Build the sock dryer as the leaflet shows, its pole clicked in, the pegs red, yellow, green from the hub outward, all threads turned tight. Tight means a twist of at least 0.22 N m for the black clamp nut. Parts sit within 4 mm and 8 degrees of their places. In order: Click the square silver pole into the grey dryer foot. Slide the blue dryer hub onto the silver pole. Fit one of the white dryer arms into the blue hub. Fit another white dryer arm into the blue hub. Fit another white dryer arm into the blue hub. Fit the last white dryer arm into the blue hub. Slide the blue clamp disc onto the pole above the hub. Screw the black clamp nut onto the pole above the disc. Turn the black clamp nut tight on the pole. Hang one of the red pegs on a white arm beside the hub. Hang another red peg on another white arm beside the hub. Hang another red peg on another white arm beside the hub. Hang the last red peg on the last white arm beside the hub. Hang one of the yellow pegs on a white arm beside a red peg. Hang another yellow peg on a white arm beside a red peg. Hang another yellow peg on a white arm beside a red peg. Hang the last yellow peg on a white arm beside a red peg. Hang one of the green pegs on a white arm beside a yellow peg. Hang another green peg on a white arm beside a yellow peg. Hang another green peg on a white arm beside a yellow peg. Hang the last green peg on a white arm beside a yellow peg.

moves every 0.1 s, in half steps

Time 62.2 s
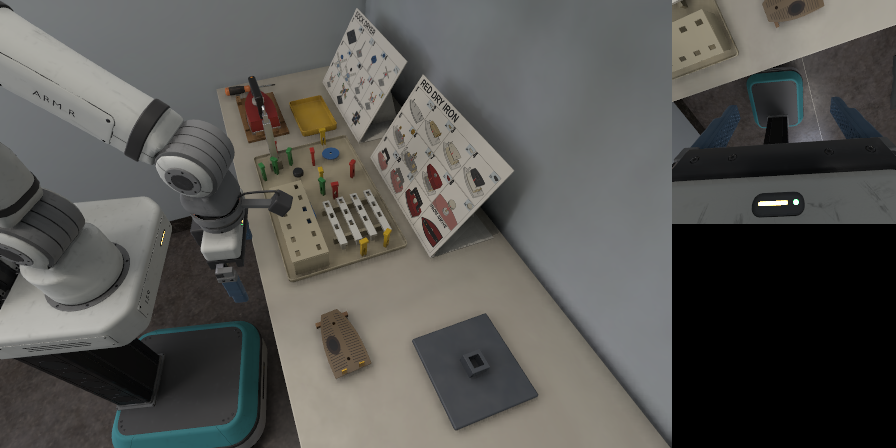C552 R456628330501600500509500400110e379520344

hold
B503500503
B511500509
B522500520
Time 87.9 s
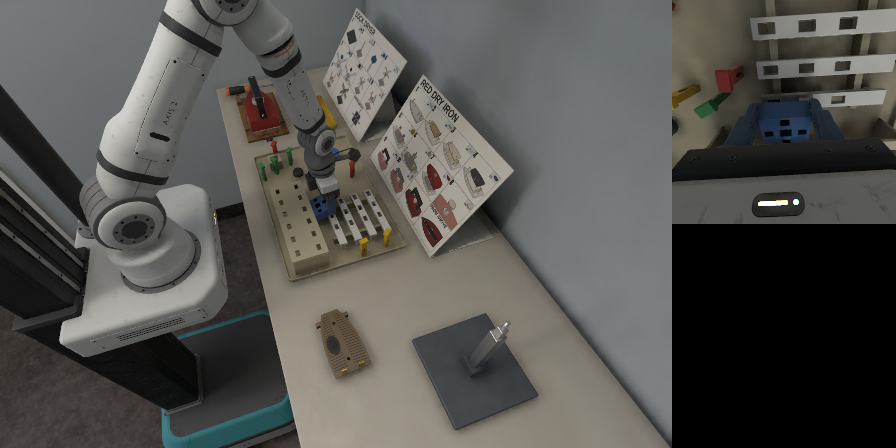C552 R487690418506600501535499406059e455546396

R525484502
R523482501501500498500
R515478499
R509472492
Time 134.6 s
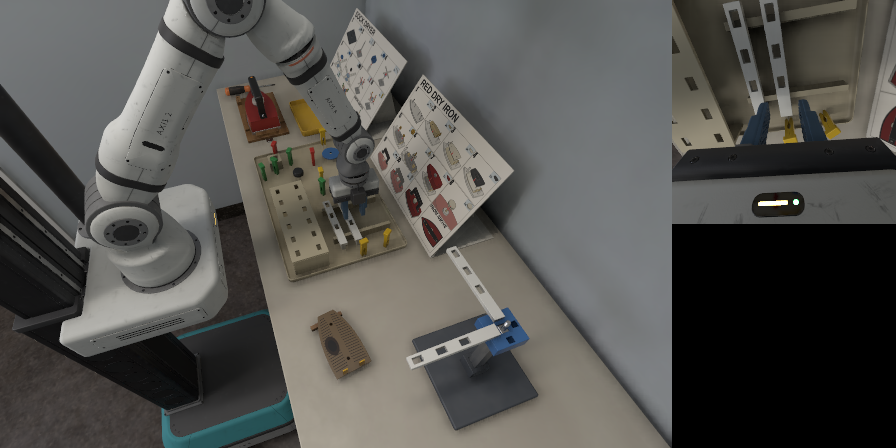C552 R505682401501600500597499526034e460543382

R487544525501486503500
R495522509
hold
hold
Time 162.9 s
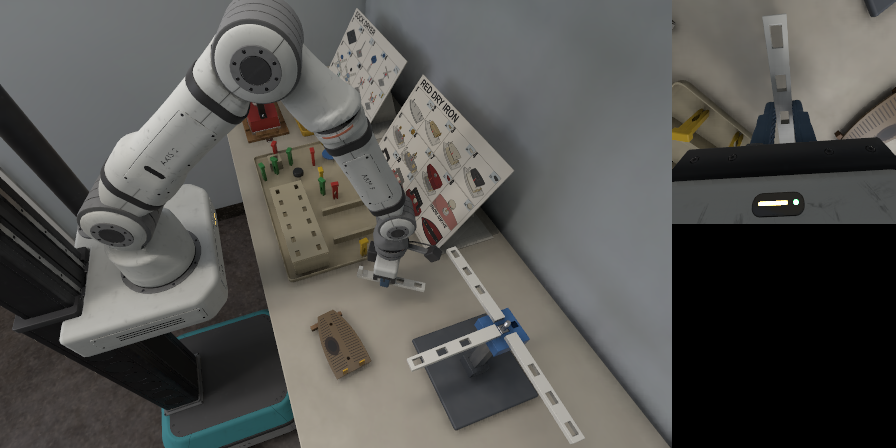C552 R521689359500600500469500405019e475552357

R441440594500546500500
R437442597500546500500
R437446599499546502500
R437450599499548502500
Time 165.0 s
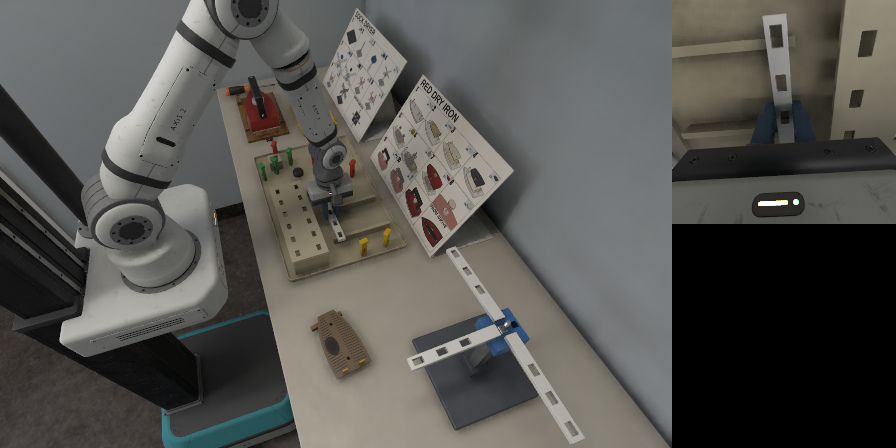C552 R489695412500600500405500468019e462550395

hold
hold
hold
hold
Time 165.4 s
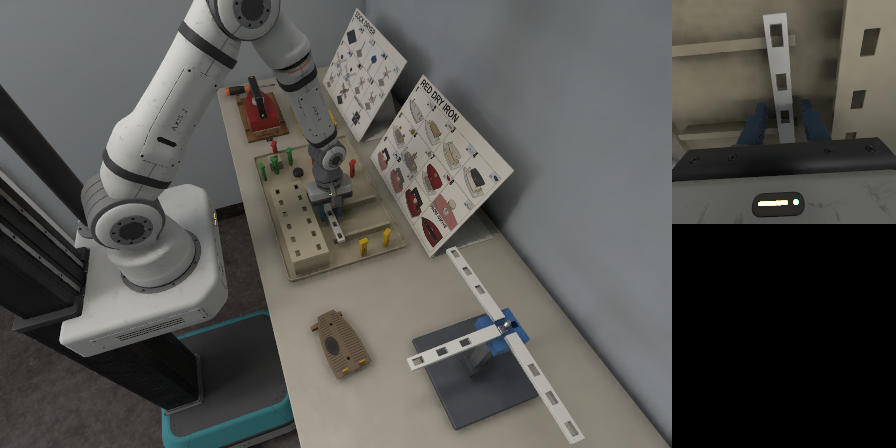C552 R489696412500600500405500468040e462551395

R500496500
R500482500
R500468500
R501460498
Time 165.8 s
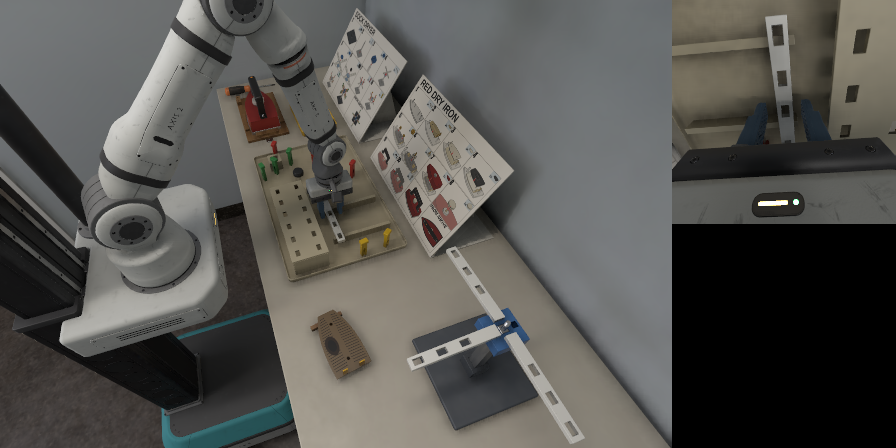C552 R489692412500600500405500468040e460548394

R499462497
R500474500
hold
hold
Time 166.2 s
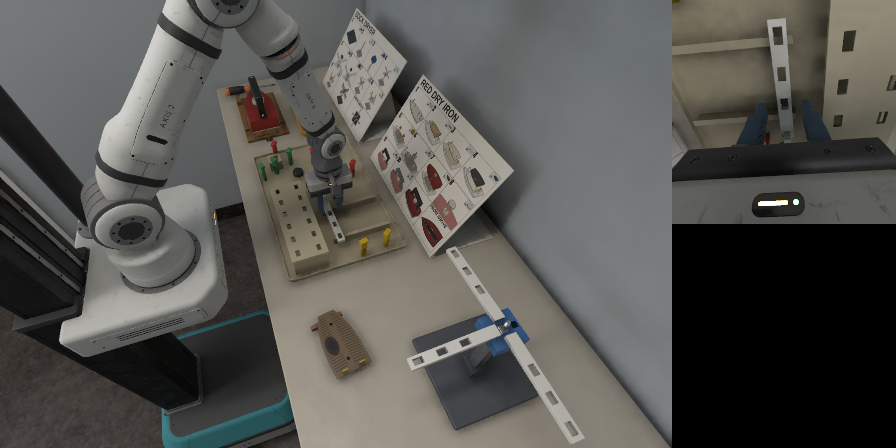C552 R489688412500600500405500468040e457545391

hold
R501502498497500509500
R503506499493500521500
R506510500488500534500
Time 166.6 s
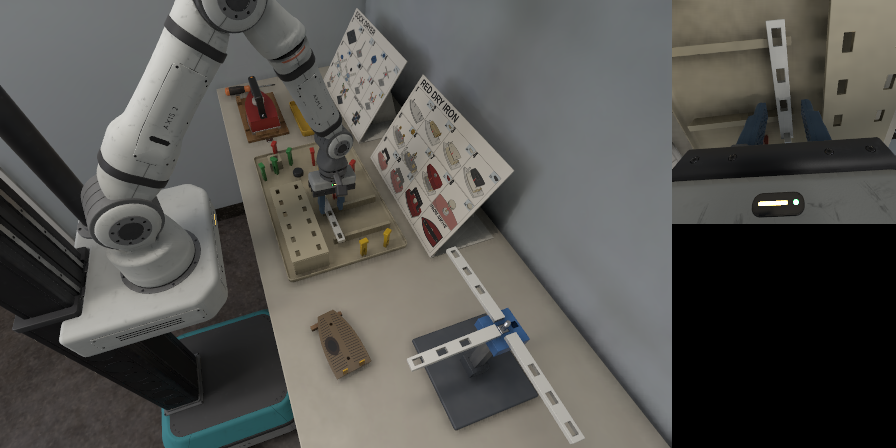C552 R490689412490599497406490468040e459546392

R506510500485500545500
R506508500483500551500
R509508499483500551500
R509508499481500550500
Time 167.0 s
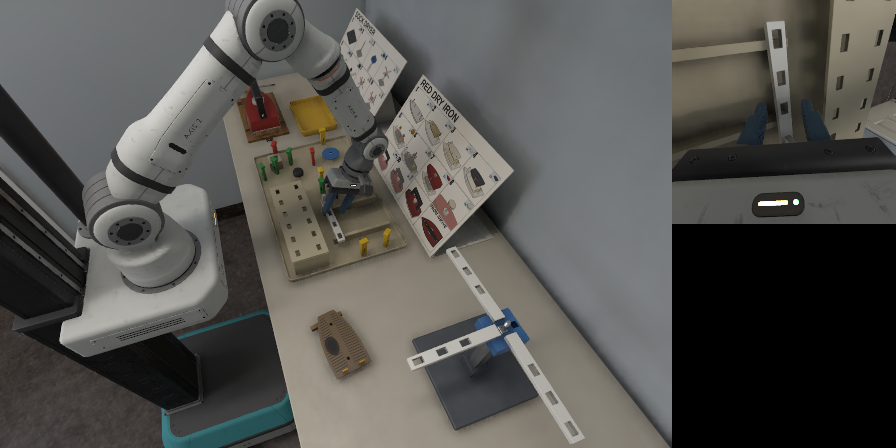C552 R491690412461591487414459471040e470559395

R507506498481500550500
R509504499480500552500
R509504499483500551500
R508504501486500542500
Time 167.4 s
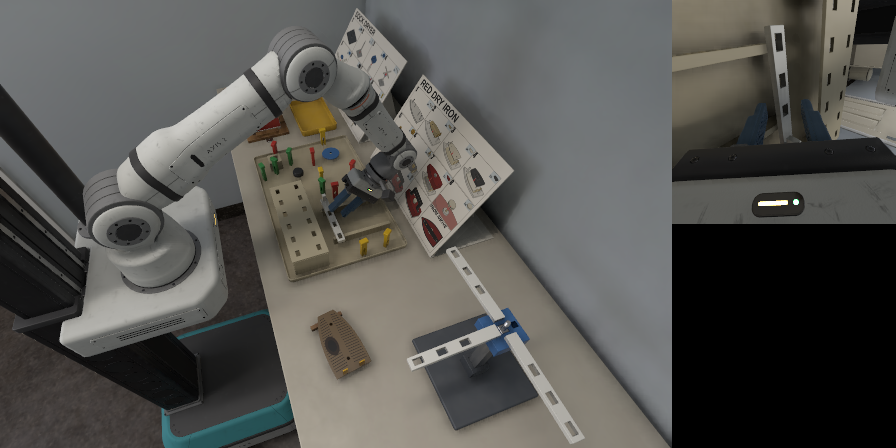C552 R493691411431569477435427478040e482579398

R504502499490500530500
hold
R501500498498500506500
hold
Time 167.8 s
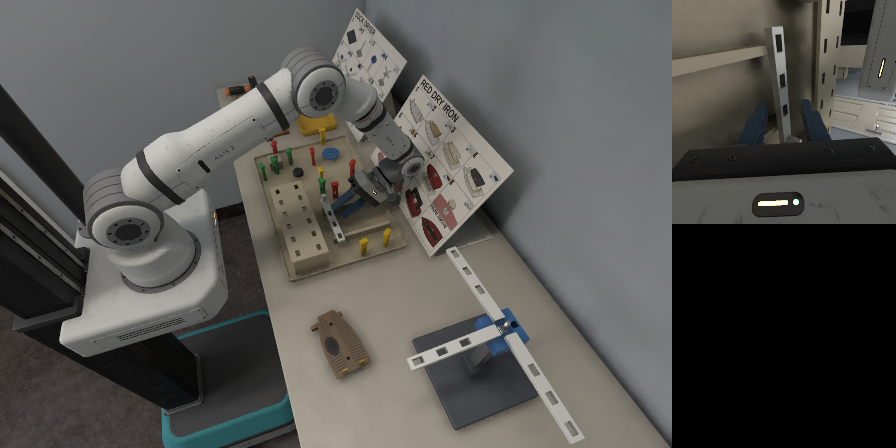C552 R494691411423558474445418481040e485588399

hold
R487508495
R472516490
R468520487
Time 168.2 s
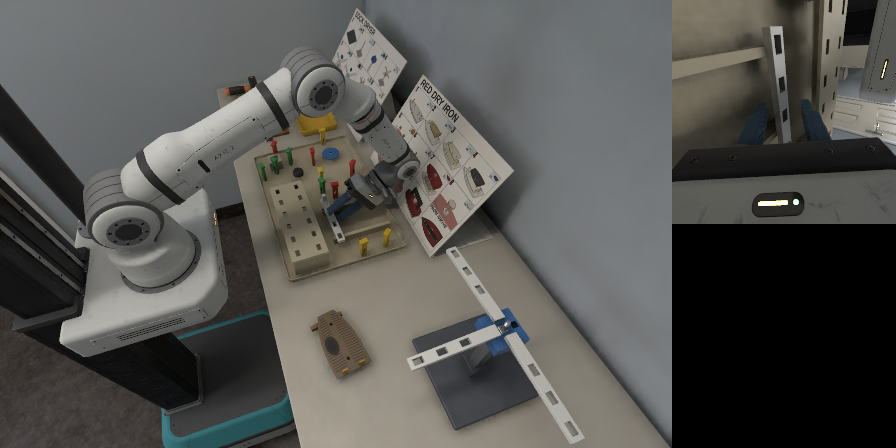C552 R490694410422557474446418482040e485587399

R474518489
R485512495
R492504497
hold
